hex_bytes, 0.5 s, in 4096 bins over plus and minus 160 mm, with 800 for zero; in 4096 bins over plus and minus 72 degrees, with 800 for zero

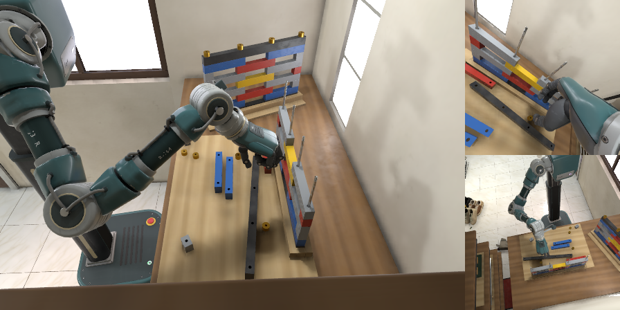R 54 525 512, -1 100 3, 100 0 6, 33, tips 15 23 124, 23 71 126, 6 71 125, -10 40 66, -21 39 59. Base. Camera 743, -1 70 72, 100 2 0

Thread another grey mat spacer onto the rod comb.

CCD4D395981E8B376AA7B800800800800800800800800800800800800800800800800800800
